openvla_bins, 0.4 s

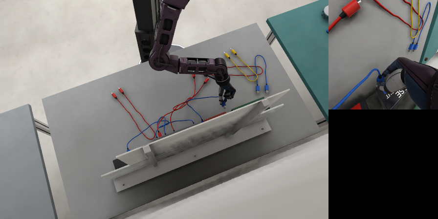R 286 -35 1212, -11 94 31, 77 -12 63, 3, tips 13 28 104, 13 50 106, 6 38 52, -9 36 47, -18 35 43. Base. Camera 2058, -2 -30 -95

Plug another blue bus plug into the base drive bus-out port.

128 128 128 128 128 128 0 128 128 128 128 128 128 128 128 128 128 128 128 128 128 128 128 128 128
